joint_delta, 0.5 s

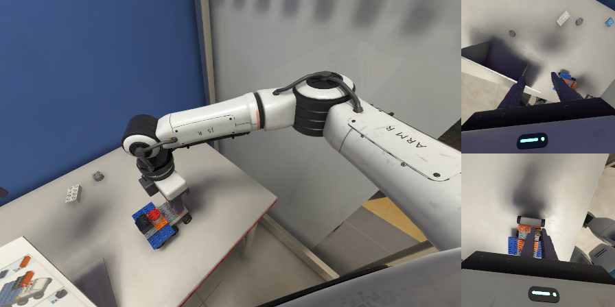R joints 88 1 -99 84 -91 80 -37, 413 65 93, -1 0 -100, -86 -50 0, 15. L joints 114 71 -88 116 -71 108 -72, 360 330 308, 0 0 -100, 87 -50 0, 70. Torso joints 393. Base. Head -15 47. Camera 147 -21 562, 66 -18 -73, -26 -97 0

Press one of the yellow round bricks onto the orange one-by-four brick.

R492497494491494493496485 L499499499497499499498500 B500500500 E501500
